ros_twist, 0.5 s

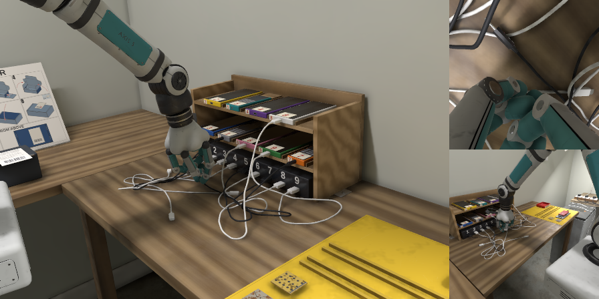R 571 100 34, 19 -1 -98, -2 -100 0, 6, tips 0 -9 146, -21 7 90, 6 8 147, 13 2 114, 8 -8 116. Base. Camera 165 -793 459, 45 83 -34, 86 -50 -7

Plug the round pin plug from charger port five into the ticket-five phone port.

twist: {linear: {x: 0.000, y: -0.011, z: -0.036}, angular: {x: 0.00, y: 0.02, z: 0.06}}
gripper: {position: 0.007}
thumb: {thumb_x: 0.000, thumb_y: 0.000, thumb_z: 0.000}
index: {index_x: 0.000, index_y: 0.000, index_z: 0.000}
middle: {middle_x: 0.000, middle_y: 0.000, middle_z: 0.000}
ring: {ring_x: 0.000, ring_y: 0.000, ring_z: 0.000}
little: {little_x: 0.000, little_y: 0.000, little_z: 0.000}
cmd_vel: {linear: {x: 0.000, y: 0.000}, angular: {z: 0.000}}
